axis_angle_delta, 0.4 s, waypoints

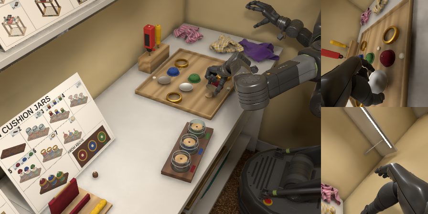R 411 -321 182, 89 -22 -41, 44 9 90, 96, tips 15 -12 123, 21 106 124, 4 106 125, -13 107 122, -28 104 102. L 431 180 52, 27 20 -94, -65 76 -3, 40, tips 15 -10 124, 15 -86 125, 6 -43 69, -10 -40 62, -21 -40 56. Base. Camera 43 1491 1025, 34 -70 -63, -90 -44 0

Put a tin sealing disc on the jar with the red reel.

right position: 0.0 0.0 0.0; rotation: 0.80 0.60 0.01 0.1; thumb: 0.0 0.0 0.0; index: 0.0 0.0 0.0; ring: 0.0 0.0 0.0
left position: -0.6 6.3 5.1; rotation: -0.26 0.06 0.96 14.5; gripper: 2.5; thumb: 0.0 -0.4 0.0; index: 0.0 0.3 0.0; middle: 0.0 0.0 0.1; ring: 0.0 0.0 0.0; little: 0.0 0.0 0.0
